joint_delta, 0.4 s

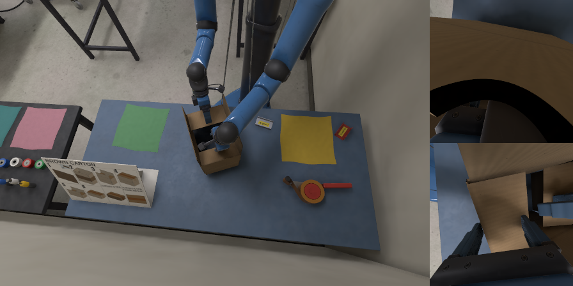R joints -18 -4 112 7 -89 70, 447 -66 193, 27 22 -94, 73 59 35, 79. L joints -14 25 71 19 -98 146, 551 28 182, -10 -30 -95, 75 60 -27, 65. Torso joints 842. Base. Camera 833 208 1067, -29 -19 -94, -41 91 -6

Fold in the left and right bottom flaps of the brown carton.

R499501504500495502499 L497499520502479516500 B500500500
